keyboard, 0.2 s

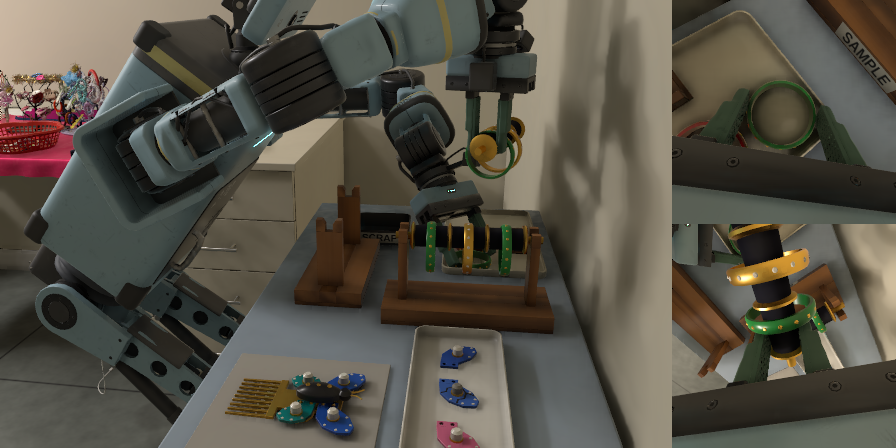R 207 198 910, 0 100 0, 87 0 -49, 29. L 215 407 1019, 34 74 -58, -86 0 -51, 70. Base. Camera 431, -1 33 95, 100 2 0

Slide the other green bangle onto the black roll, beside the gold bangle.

R> x11 L> d1 r18 w1 k1 x10
